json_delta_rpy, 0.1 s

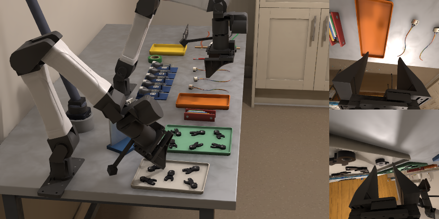R 321 -215 17, 46 53 -71, -75 67 2, 41. L 396 296 114, 4 2 -100, 0 100 2, 75. Camera 654 -1544 827, -21 88 -42, 98 22 -2

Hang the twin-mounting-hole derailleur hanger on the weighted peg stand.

{"right": {"grip": 0.19}}
